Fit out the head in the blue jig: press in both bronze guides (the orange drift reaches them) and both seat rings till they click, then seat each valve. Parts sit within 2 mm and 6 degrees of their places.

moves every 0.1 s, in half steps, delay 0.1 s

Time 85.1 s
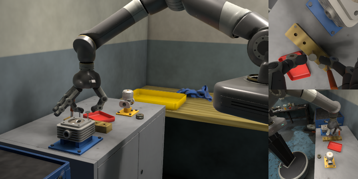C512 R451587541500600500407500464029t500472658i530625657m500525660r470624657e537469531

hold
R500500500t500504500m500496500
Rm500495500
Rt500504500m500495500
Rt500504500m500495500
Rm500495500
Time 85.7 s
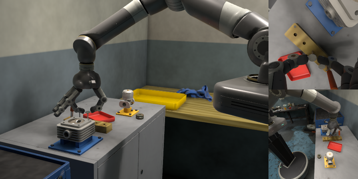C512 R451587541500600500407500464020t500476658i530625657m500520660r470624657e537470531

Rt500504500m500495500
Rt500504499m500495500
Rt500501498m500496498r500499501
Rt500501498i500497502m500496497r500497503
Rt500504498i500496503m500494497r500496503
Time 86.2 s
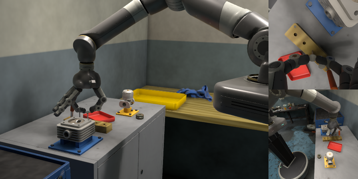C512 R451587541500600500407500464014t500478658i530623659m500516660r470623658e537469531

Rt500505498i500495504m500494497r500496504
Ri500492506m500493497r500496503
Rt500505497m500492496r500494505
R500498500t500506497i500492506m500491496r500494505
R502484501i500493505m500490496r500494505
R500466500
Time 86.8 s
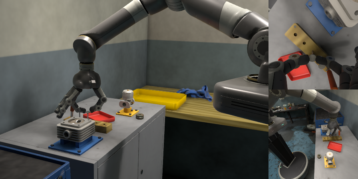C512 R451586541500600500407500464014t500478658i530612667m500516660r470615665e537469530

R502452496498502499500t500507496i500495503m500489494r500499500
R503448490496506500500t500508496i500495503m500488494e518476501
R504444475492516502500
R509446462486526504500t500509496i500496503m500487493r500502499
R509454455484528505500t500509495i500496502m500486492r500503498
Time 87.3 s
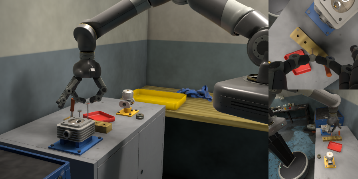C512 R452572536497600494403496475014t500478658i530606671m500516660r470609670e543460530

R509464459483530502500t500510495i500495503m500485492r500502498
R508470461481530501500
R506474460481530501500t500511494i500496502m500484490r500498501
R507474454481528501500i500496502m500483490r500494504
R506476451481526501500i500496502r500492505
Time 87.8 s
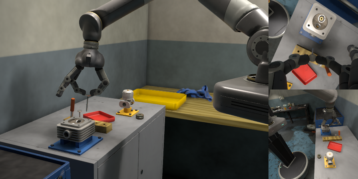C512 R454564525492598481400492502014t500478659i530600674m500516660r470610668e549454530

R504486454487520500500i500496502
R501492460489514499500
R499500468491508500500i500497501r500497502
R497504480496504500500
R498504492498502499500
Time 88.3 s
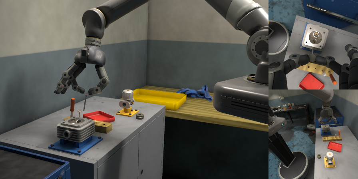C512 R454561513489595472402493518014t500478659i530595676m500516660r470602673e551452529

R498504495498502499500
Rr500500499
hold
hold
R492504485r500496502
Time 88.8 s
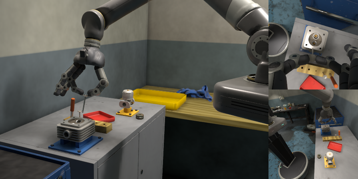C512 R454562512489595471402494519014t500478659i530595676m500516660r470600674e550452529

R484510466r500494503
R478514456
R478516456
R484518466e481516497
R491520479e487516502
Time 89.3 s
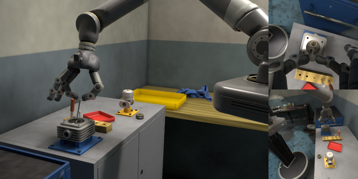C512 R449565503489595471402494519014t500478659i530595676m500516660r470595676e545455526

R497520489e490512501
R498518492e491508500
R498516495
R499512497
R499508497
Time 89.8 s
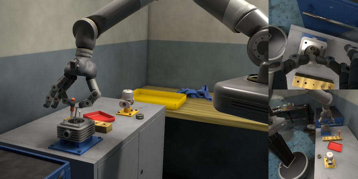C512 R448571500489595471402494519014t500478659i530595676m500516660r470595676e542457526

R499504497
R500502500
hold
hold
hold
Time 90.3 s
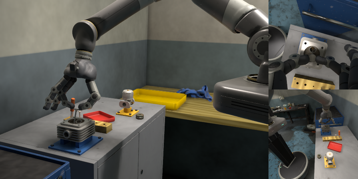C512 R448571500489595471402494519014t500478659i530595676m500516660r470595676e542458526

R499510497
R497520494
R498524492
R498524492
R498524492
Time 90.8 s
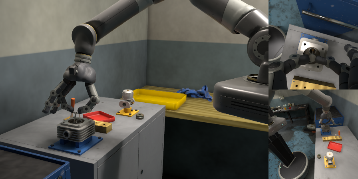C512 R448576498489595471402494519014t500478659i530595676m500515660r470595676e540460526

R498524492
R498522495
R497518496
R499512497
R501506498
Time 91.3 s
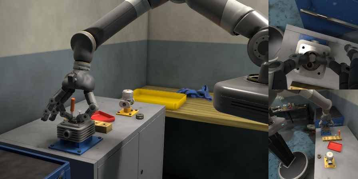C512 R447582496489595471402494519014t500478659i530595676m500515660r470595676e537463526

R500502500
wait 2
Rt500506497m500491495
Rt500500501m500499500
Rt500498500m500501500
Rt500497500m500503500
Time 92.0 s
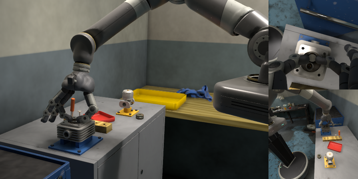C512 R447582496489595471402494519014t500478659i530595676m500516661r470595676e537463526

Rt500495500m500505500
Rt500494500i500509496m500507500r500508496
Ri500517491r500517491
Rt500496500i500517491r500523486
Rt500497499i500516489r500520487
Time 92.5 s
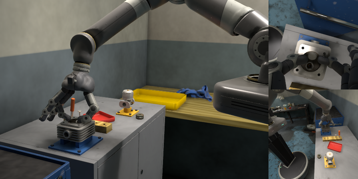C512 R447582497489595471402494519026t500473658i530608669m500523661r470610669e537463526

Ri500514489r500511491
Ri500512491r500508493
Rt500499500
Rt500500501i500504497r500505496
Ri500501499r500505496
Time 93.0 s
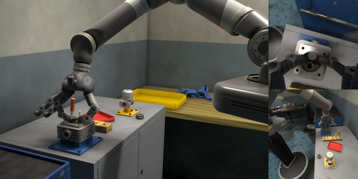C512 R447582496489595471402494519028t500471657i530624658m500523661r470620661e537463526

Rt500501501r500505496
R502492505500498500500
R503478515502494501500t500501501
R502470535505488503500t500503500
R498474558510478503500
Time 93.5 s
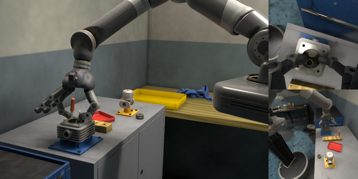C512 R447578500489596473401493514027t500473658i530624657m500523661r470625657e539462527

R495482568512472502500t500502500
R492490564512470502500
R493494555512468502500
R494496549514468503500
R493498546514468503500
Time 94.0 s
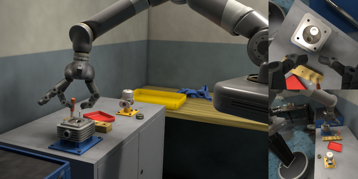C512 R445575517493598482402490483025t500475658i530624657m500523661r470625657e539464528

R494498545513468500500
R496500546514468499500
R495502547513468500500
R493504551512468499500
R494508558513468498500
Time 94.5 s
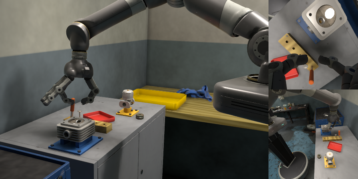C512 R444575531497600492412494452025t500475658i530624657m500523661r470625657e536467528

R492516561513470498500
R492528564511472497500
R494536549508478498500
R497540523
R500534504
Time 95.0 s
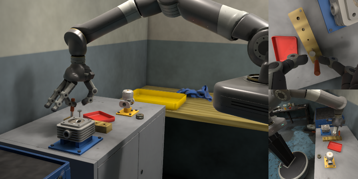C512 R442583545501600500425500434025t500475658i530624657m500523661r470625657e532476529

R501524498
R501514498
R500508500
R500504500e503506506
hold
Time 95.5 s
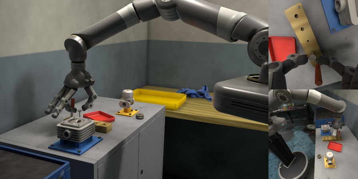C512 R442587545500600500425500434025t500475658i530624657m500523661r470625657e532479530

hold
hold
Rt500504500m500495500
Rm500494500
Rt500504500
Rt500504500m500494500
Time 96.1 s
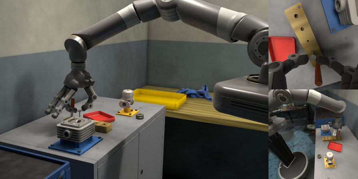C512 R442587545500600500425500434018t500477658i530624657m500519661r470625657e532479530

Rm500494500
Rt500504500m500494500
Rt500500499m500498499
Rt500502498i500498502m500495497r500497502
Ri500495504r500496504
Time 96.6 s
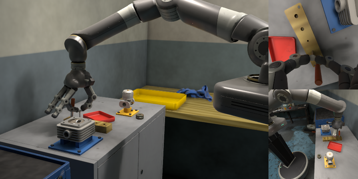C512 R442587545500600500425500434011t500480658i530624657m500514660r470624657e532479530

Rt500504498i500493506m500494497r500494505
Rt500505498r500493506
Ri500493505m500493497
Rr500495504
R500498500t500506497i500495504m500492496r500496503
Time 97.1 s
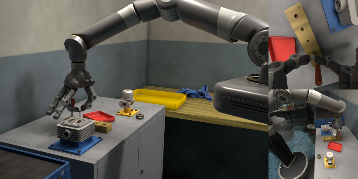C512 R442587545500600500425500434010t500480658i530616664m500514660r470616664e532479530

R500484500i500495503m500491496
R500466500t500507497i500495504m500490495r500497502
R502450492500504500500t500507496r500497502
R503446481503510499500t500508496i500496503m500489494r500496502
R505448462508520498500i500498501m500488494r500496503
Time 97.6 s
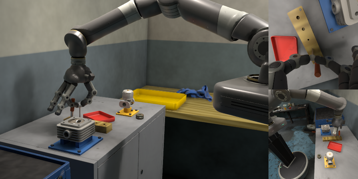C512 R443579544500600500423500436010t500480658i530609669m500513660r470612667e533472528

R508454443509528496500t500509495m500487493r500495503
R510462439511532497500i500498501r500494503
R510470444511532497500i500496502m500486492r500496502
R507474449513532498500t500510494i500495503m500485491r500495502
R505478453513534498500i500495503m500484491r500495503
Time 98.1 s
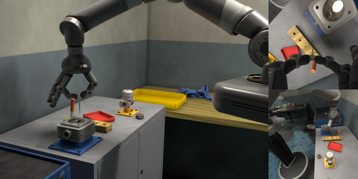C512 R445568529504599510409507460010t500480658i530605671m500513660r470604671e533460516

R507480454512534499500t500511494i500495503r500494503
R507482454512532499500i500496502m500483490r500494503
R508482452513532500500e491486461
R506482447513532500500i500497501r500496502
R507484440513532500500i500497501
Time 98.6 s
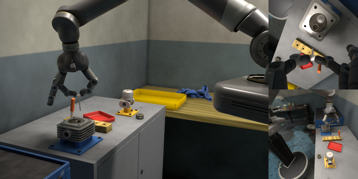C512 R447563516508598520401510493010t500480658i530599675m500513660r470597675e531455505

R508486439512530502500
R506488442512522504500i500497501
R506494451508516502500
R505504466504512500500
R501508482503506499500
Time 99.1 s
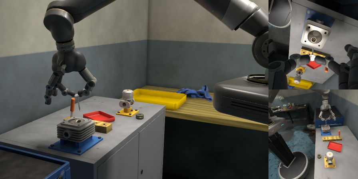C512 R449560501512595528402507516010t500480659i530595676m500513660r470595676e529453494

R500508491502502501500
R500506496500502500500
hold
R499500502500500500500
hold
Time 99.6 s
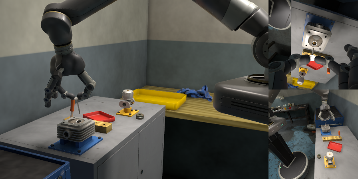C512 R448562499512595528402507519010t500480659i530594676m500513660r470595676e528454493

R502500501
R501502498
R494512494497502496500
R490524490496502495500
R492528493497502496500
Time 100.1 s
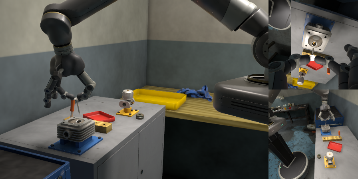C512 R448564498514595527402509520010t500480659i530594676m500513660r470595676e526457493

R497526501
R502520505
R503518506
R503514504
R501510503
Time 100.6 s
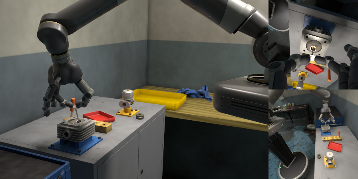C512 R447570498515595526403510520010t500480659i530594676m500513660r470595676e524460493

R501506503
R501504503
R502502501
hold
hold
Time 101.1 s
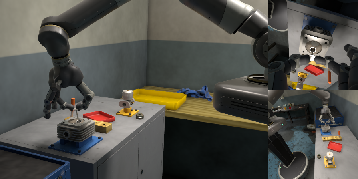C512 R448572499515595526403510520010t500480659i530594676m500513660r470595676e524460494

R501508503
R503520506
R504524509
R503524506
R503524506
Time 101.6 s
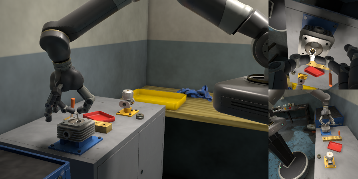C512 R448576500515595526403510520010t500480659i530594676m500513660r470595676e523462495

R503522506
R503518506
R503516506
R503512504
R501506503
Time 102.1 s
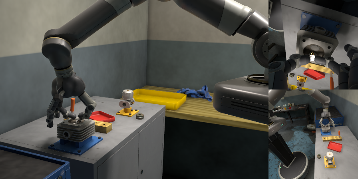C512 R449581502515595526403510520010t500480659i530594676m500513660r470595676e522464496

hold
Rt500512492m500484491
R500500500
hold
Rt500509495m500488494
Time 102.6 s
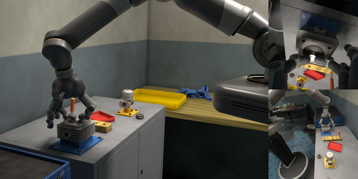C512 R449582502515595526403510520010t500480658i530594676m500513660r470595676e522464496

Rt500503498m500496498
Rt500499500m500501500
Rt500497500m500502500
Rt500496500m500504500
Rt500495500m500505500
Rt500497500i500514493m500507500r500514492
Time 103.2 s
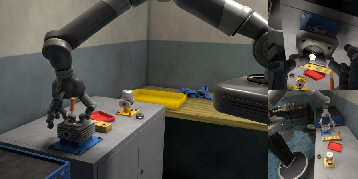C512 R449582502515595526403510520015t500478658i530594676m500516660r470595676e522464496

Rt500499500i500517491m500505500r500520489
Ri500517490r500522486
Ri500516489r500517488
Ri500514490r500511491
Rt500501500i500511492r500507494
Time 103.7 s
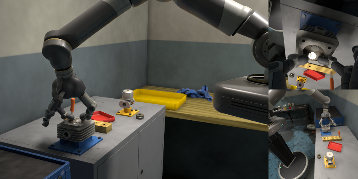C512 R449582502515595526403510520022t500476658i530615664m500521660r470619662e522464496

Ri500506495r500504497
hold
Ri500501499r500501499
R500498500t500496500i500503497m500504500
R500484496499500502500t500488500m500514500
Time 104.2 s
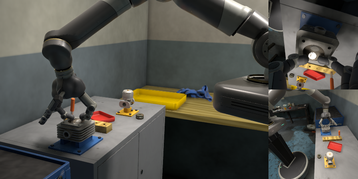C512 R449582502515595526403510520021t500476658i530622659m500521660r470624657e522464496

R502468492496500507500t500486501i500503497m500514501e518472512
R507458492493498517500i500503497e539448524
R515454494491496525500e557432524
R519456494489496528500e568428526
R520462493488498530500e571434525
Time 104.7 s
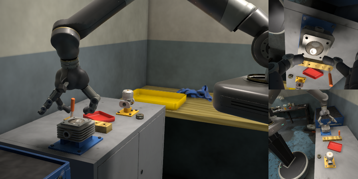C512 R450572500500598522402496518049t500463659i530622659m500535661r470624657e534449501

R519466494488498530500e570440522
R520468497488498530500
R522468498489498528500
R522468496488496526500
R520472497491496520500
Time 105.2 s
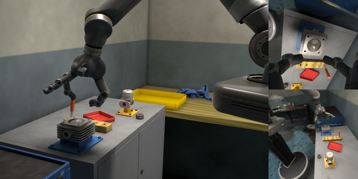C512 R455563498472595511406470517050t500462659i530622659m500535661r470624657e553434504

R517478498493498512500
R510484499495500509500
R505488498497500505500
R506492501
R504496500499500502500
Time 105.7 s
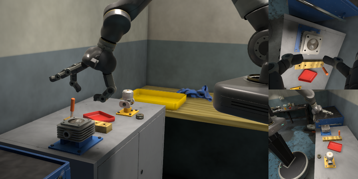C512 R459557498462592507409461518050t500462659i530622659m500535661r470624657e560430503

hold
hold
hold
hold
hold
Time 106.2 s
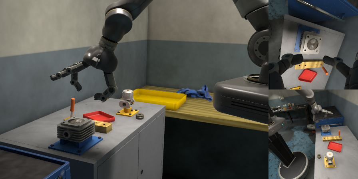C512 R459557498461592506410461518050t500462659i530622659m500535661r470624657e561430503

hold
hold
hold
hold
hold
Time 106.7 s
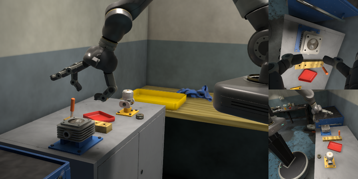C512 R459557498461592506410461518050t500462659i530622659m500535661r470624657e561430503

done
